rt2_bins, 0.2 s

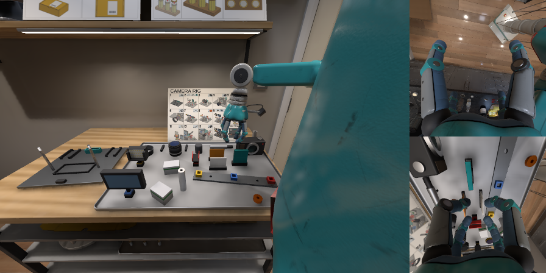R 302 -503 140, 1 11 -99, 22 97 11, 38, tips 0 -26 123, 25 0 123, 0 25 123, -25 0 123. L 324 425 627, 0 0 -100, 0 -100 0, 126, tips 0 73 123, 73 0 123, 0 -73 123, -73 0 123. Base. Head -55 28. Camera 128 -75 387, 51 -72 -47, -82 -57 0

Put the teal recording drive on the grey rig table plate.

0 116 118 127 119 129 131 178 128 128 128 128 128 128 128 128 128 128 128 128 128 128 128 128 128 128 0 128 128 128 128 128 128 128 128 128 128 128 128 128 128 128 128 128
